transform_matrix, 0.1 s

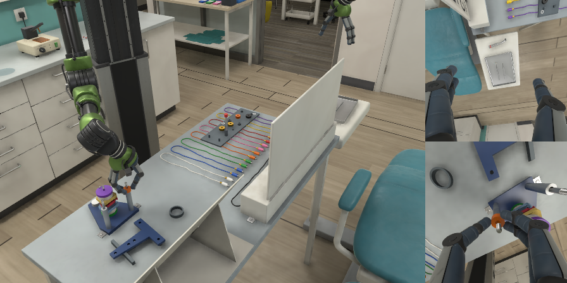R 539 -255 113, -1 -3 -100, -9 -100 3, 17, tips 0 -17 145, 12 15 146, -12 19 146. L 472 758 394, -1 0 -100, -99 -10 1, 126, tips 0 75 145, 12 -74 147, -12 -74 147. Base. Camera 1492 -518 909, -71 44 -55, 55 83 -3
right matrix: 0.996 -0.089 -0.008 0.539 -0.089 -0.996 -0.031 -0.255 -0.005 0.031 -0.999 0.113; gripper: 0.017; thumb: 0.000 -0.017 0.145; index: 0.012 0.015 0.146; middle: -0.012 0.019 0.146
left matrix: 0.103 -0.995 -0.006 0.472 -0.995 -0.103 -0.004 0.758 0.004 0.007 -1.000 0.394; gripper: 0.126; thumb: 0.000 0.075 0.145; index: 0.012 -0.074 0.147; middle: -0.012 -0.074 0.147
base: 0.000 0.000 0.000

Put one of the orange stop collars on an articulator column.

right matrix: 0.996 -0.085 -0.008 0.537 -0.085 -0.996 -0.031 -0.253 -0.005 0.032 -0.999 0.134; gripper: 0.019; thumb: 0.000 -0.016 0.145; index: 0.012 0.016 0.146; middle: -0.012 0.019 0.145
left matrix: 0.103 -0.995 -0.006 0.472 -0.995 -0.103 -0.005 0.758 0.004 0.007 -1.000 0.394
